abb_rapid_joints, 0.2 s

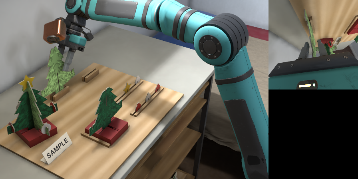R joints 12 24 77 34 85 -102, 885 -48 124, 5 57 -82, -100 9 0, 30. Camera 134 877 842, 36 -73 -57, -89 -45 1
MoveAbsJ [12.1,23.7,76.6,34.4,85.4,-101.9], vmax, fine, tool0;
g_MoveTo 29.8;

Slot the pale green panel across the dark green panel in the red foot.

MoveAbsJ [12.1,23.7,76.5,34.4,85.5,-101.9], vmax, fine, tool0;
g_MoveTo 2.3;
